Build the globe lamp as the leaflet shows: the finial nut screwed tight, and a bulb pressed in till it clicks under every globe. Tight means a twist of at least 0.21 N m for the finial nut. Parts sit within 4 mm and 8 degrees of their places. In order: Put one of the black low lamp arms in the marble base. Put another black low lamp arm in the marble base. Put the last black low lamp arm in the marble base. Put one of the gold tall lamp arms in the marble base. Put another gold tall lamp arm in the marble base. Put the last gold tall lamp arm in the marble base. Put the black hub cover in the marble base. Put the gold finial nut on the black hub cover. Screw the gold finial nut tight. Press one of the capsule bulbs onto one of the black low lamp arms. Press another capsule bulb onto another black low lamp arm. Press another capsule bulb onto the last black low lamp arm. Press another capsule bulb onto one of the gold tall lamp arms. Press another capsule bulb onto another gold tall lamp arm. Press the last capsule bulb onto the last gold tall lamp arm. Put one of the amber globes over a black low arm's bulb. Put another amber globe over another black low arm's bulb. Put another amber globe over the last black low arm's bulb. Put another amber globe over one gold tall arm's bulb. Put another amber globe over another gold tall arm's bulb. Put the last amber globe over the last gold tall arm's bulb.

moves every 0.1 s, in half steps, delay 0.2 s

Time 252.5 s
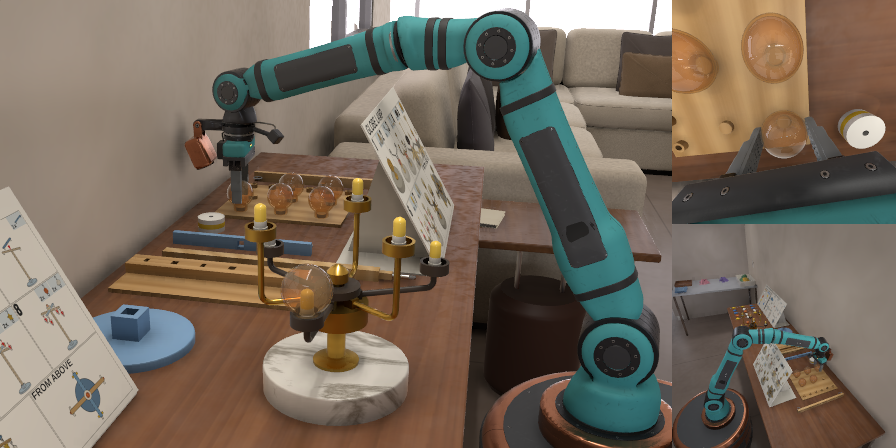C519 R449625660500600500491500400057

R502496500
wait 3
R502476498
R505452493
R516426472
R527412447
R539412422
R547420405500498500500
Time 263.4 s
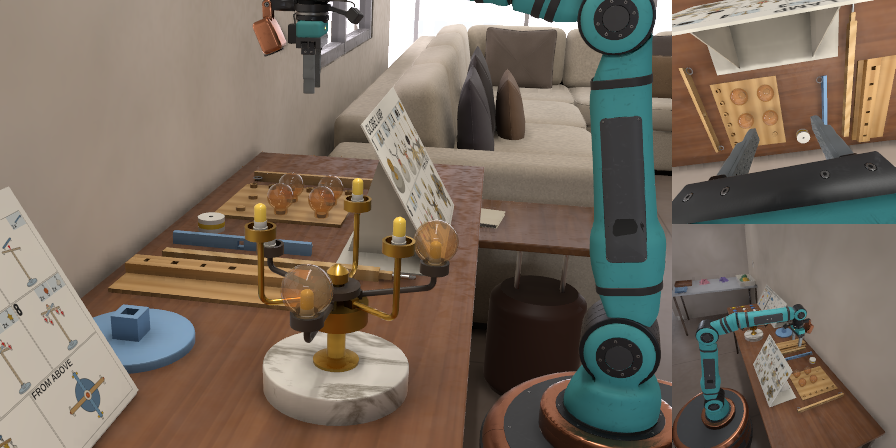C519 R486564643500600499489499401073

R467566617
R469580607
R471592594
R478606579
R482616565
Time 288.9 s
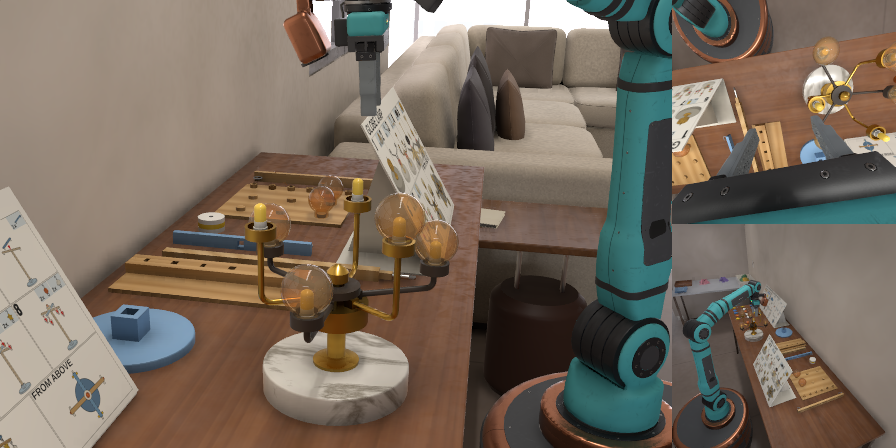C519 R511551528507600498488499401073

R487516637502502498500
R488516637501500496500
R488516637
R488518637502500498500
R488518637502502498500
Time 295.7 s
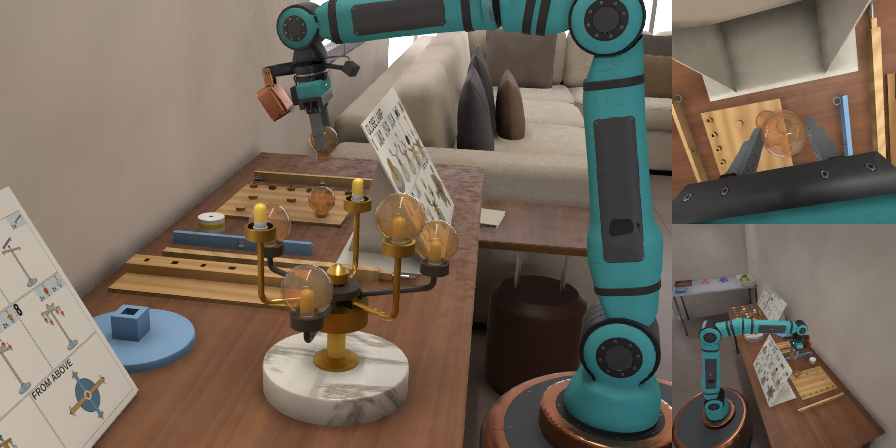C519 R494588632519598498483501402057

R488470364
R488470366
R488470366
R486470366
R488470364
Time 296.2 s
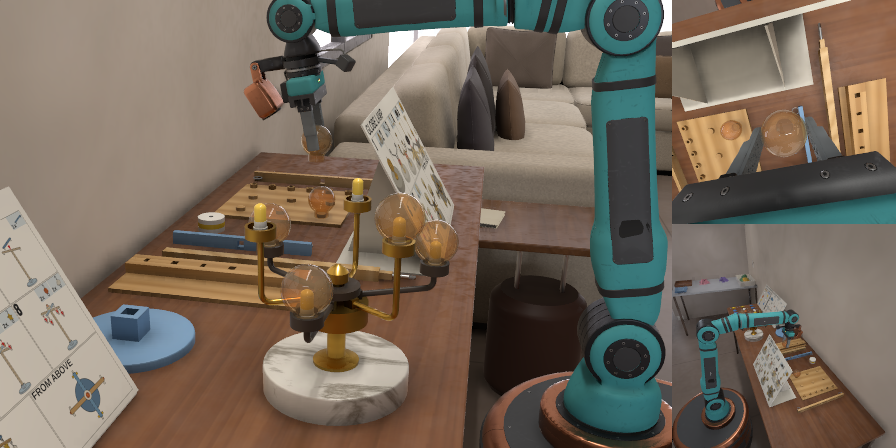C519 R491582603519598498482501402057

R488470366
R488470366498502500500
R486468366
R488470366
R488470366
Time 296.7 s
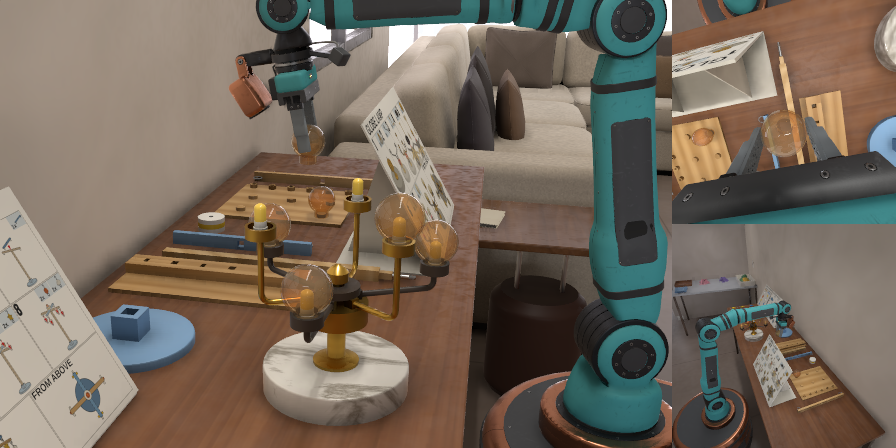C519 R488576574519598498482501402057

R487470366
R487470366
R487470366
R487470366
R487470366
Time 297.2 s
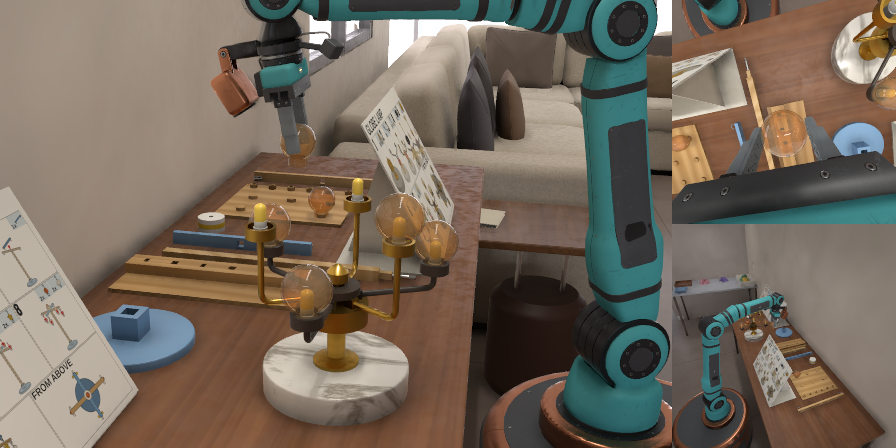C519 R485570546518598498482501402057

R487468366
R487470366
R489470366
R489470366
R489472366
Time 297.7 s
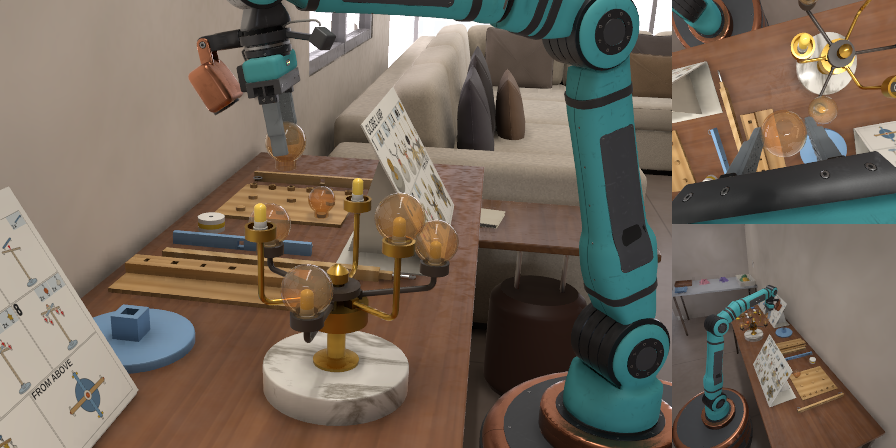C519 R482563517518598497482501402057

R487474366
R487478366498502500500
R488484370
R492496392
R495508422
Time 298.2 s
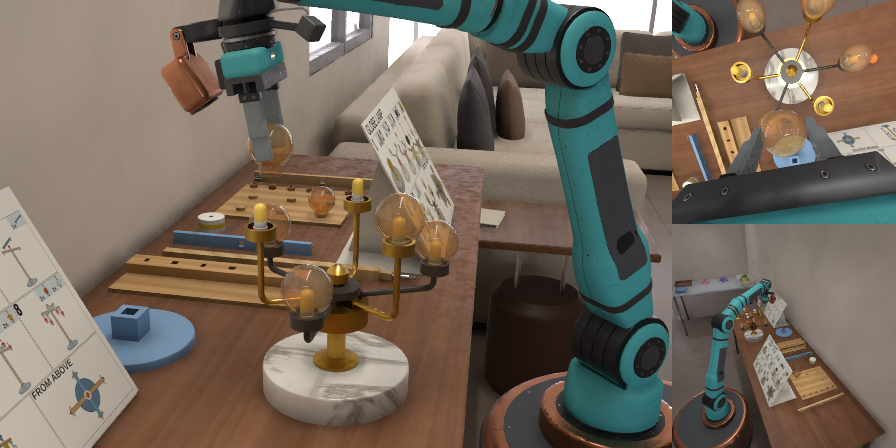C519 R479558488518598497481501402057

R500510457
R502504481
R503498495500500500500
hold
hold
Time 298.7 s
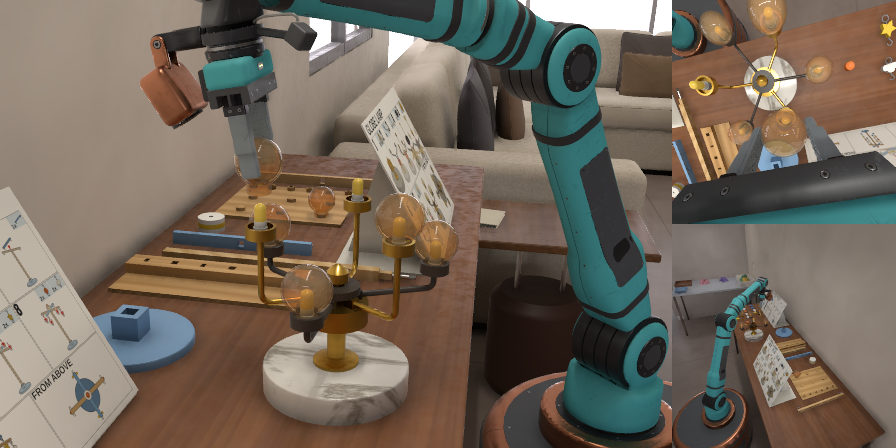C519 R477559475518598496481500402057

hold
hold
hold
R505496503
hold
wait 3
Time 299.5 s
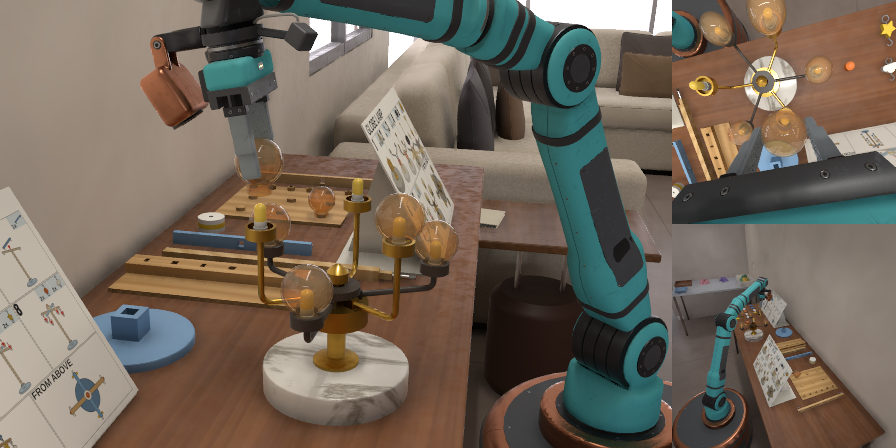C519 R478559475518598497481500402057

R502516502
R502534502
R502546502
R502544502
R504534501
R504524501
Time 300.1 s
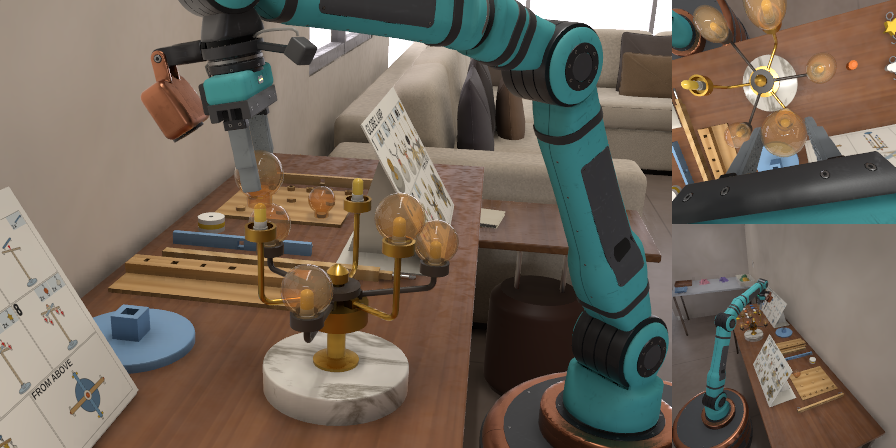C519 R477565475519598497481501402057

R502516500
R502514500
R502512500
R502510502
R502506502
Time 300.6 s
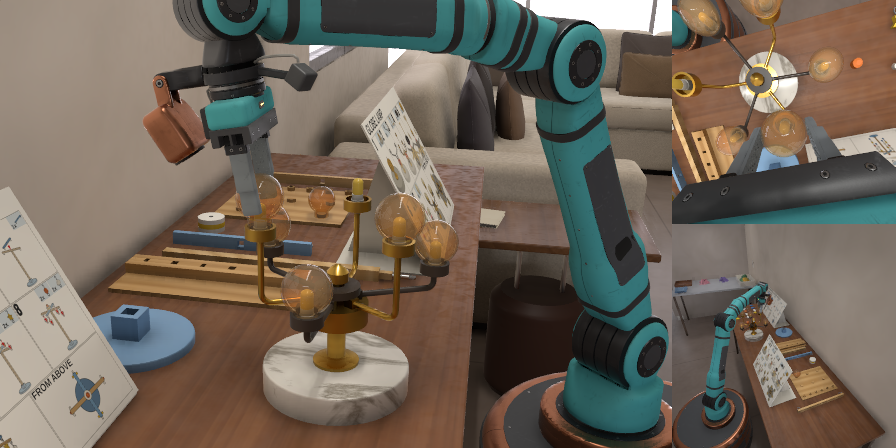C519 R477571475519598497481500402057

hold
hold
hold
R504498501500500500513
hold
hold
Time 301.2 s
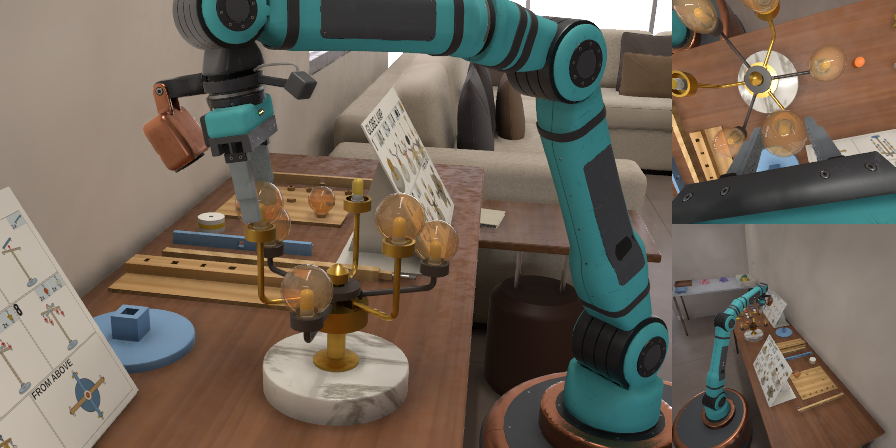C519 R477572475518598497481500402057

hold
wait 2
R498476500
R494456501
R493438503
R494430509
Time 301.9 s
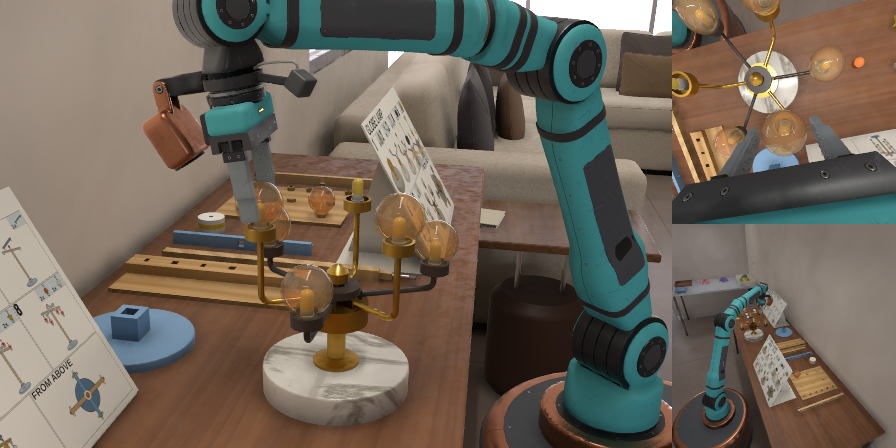C519 R477570475519598497481500402070

R498428533
R504432562
R508452596
R513474620500500498500
R513498630500498498500
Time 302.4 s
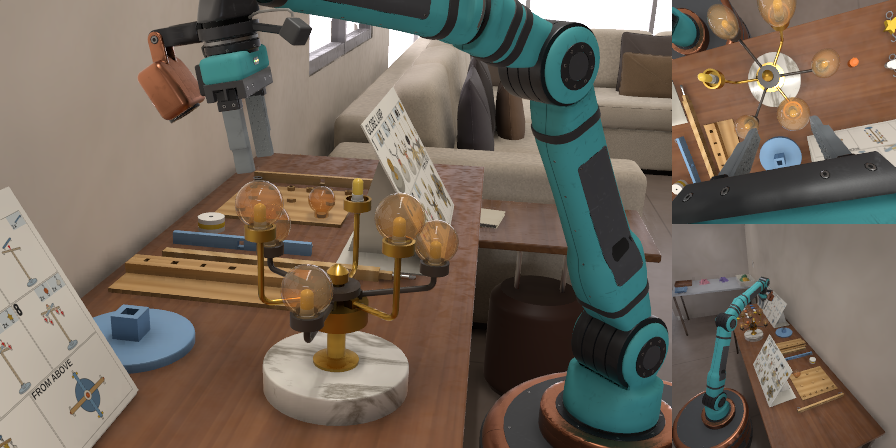C519 R476556484519598497481500402070

R514510634500498498503
R514520634
R515522634
R514526632
R514530632502498498500
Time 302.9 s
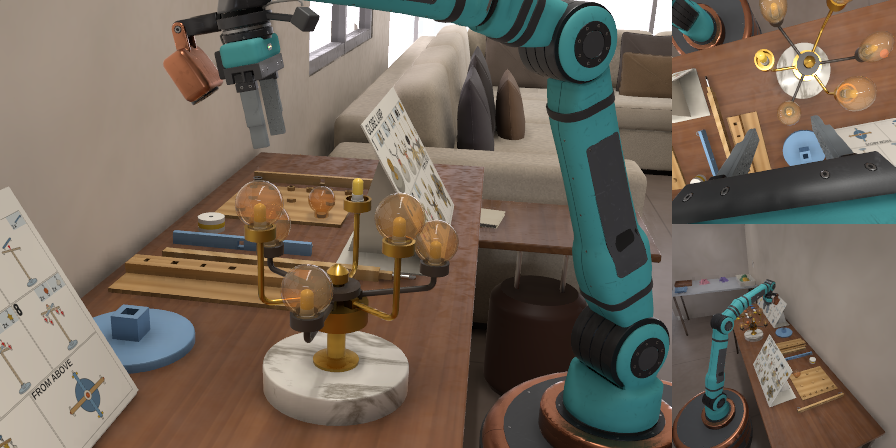C519 R478559512520598496482500402073

R514532632
R514534632
R514534632
R515536629500498500500
R513538630
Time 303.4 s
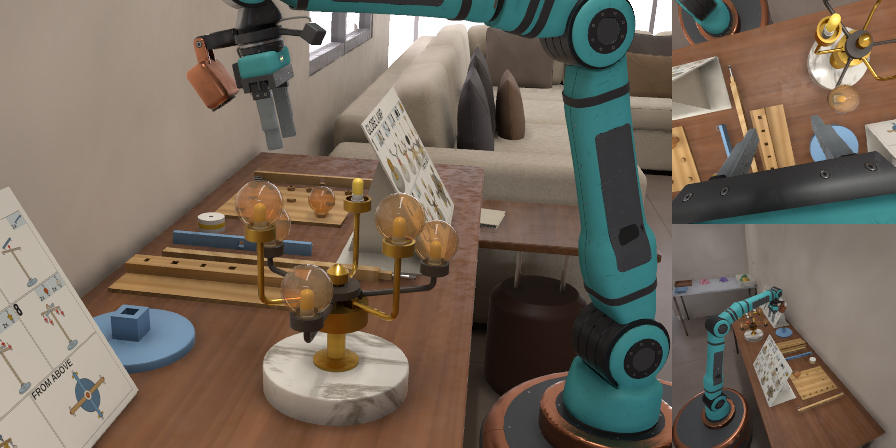C519 R481566540521598496482500402073

R513538630
R512538630502498498500
R514538629
R514538630
R514538630
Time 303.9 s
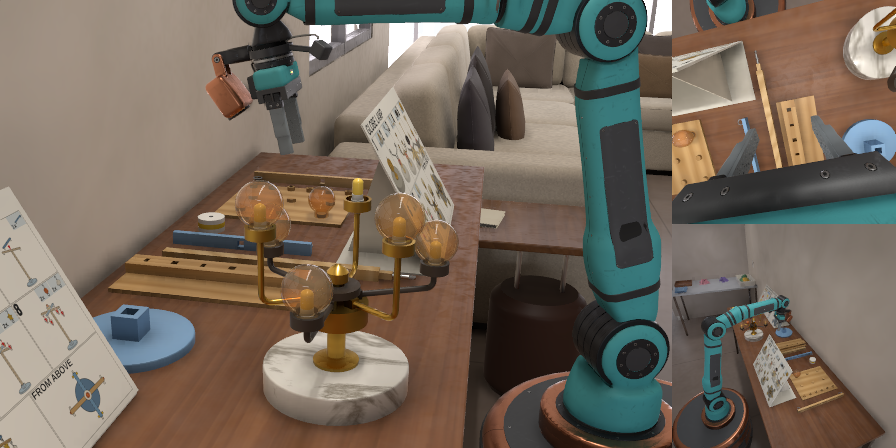C519 R483575568523597496484500401073

R513538630
R513540630502498500500
R513540630
R513540630500498498500
R513542630
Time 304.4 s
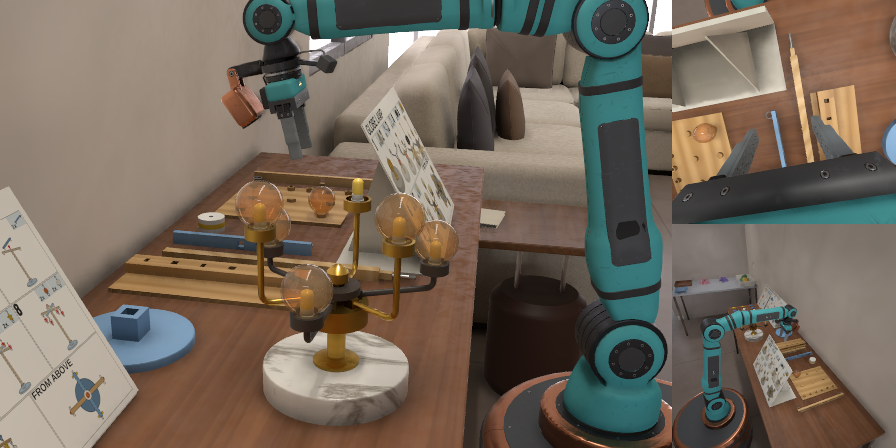C519 R486584595523597496484500401073

R513542630
R512544628502498500500
R512546628
R512548628502498498500
R511552626
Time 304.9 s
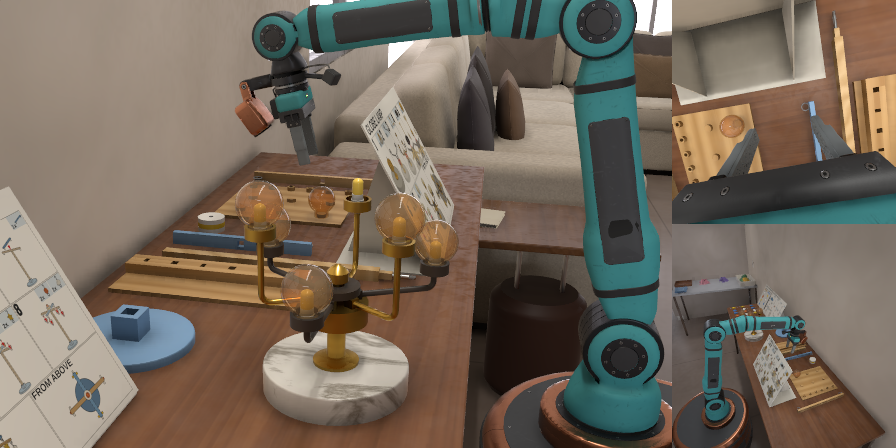C519 R488594622524597496485499401073

R510556622
R511560614
R510558592
R505550564502498500500
R503532534
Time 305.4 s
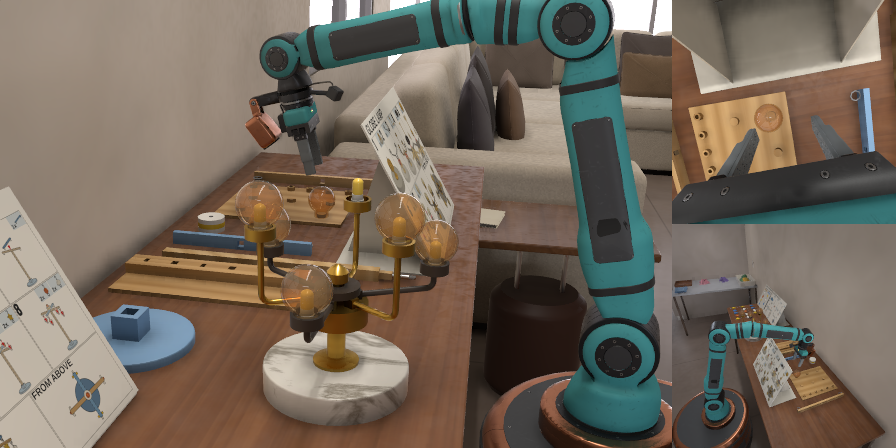C519 R490606648525597496485499401073

hold
hold
hold
hold
hold
R500498498
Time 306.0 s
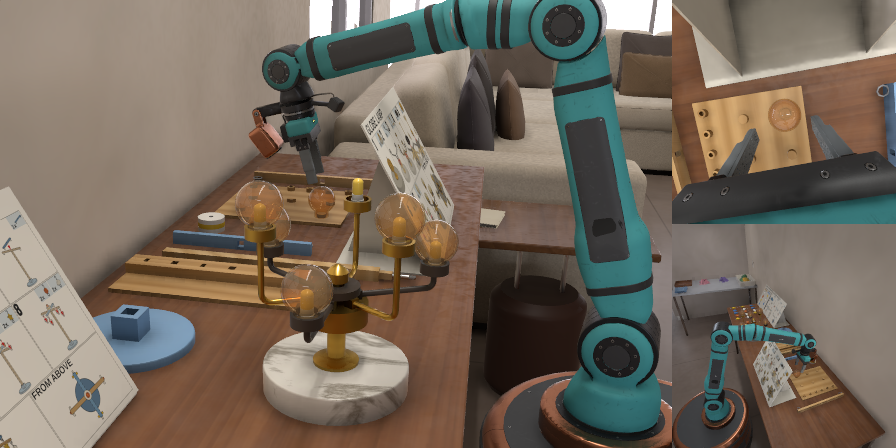C519 R490611652526597497486500401073

hold
R500498498
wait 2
R508520497
R514540496
R518556498
R518558498
R516552498
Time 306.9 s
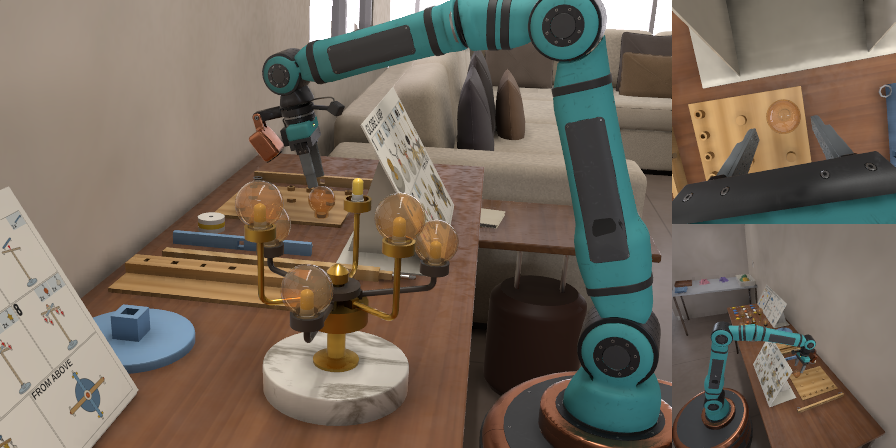C519 R491615651526597497486500401073

R514542498
R508524499
R506510499
hold
R502498500500500500480
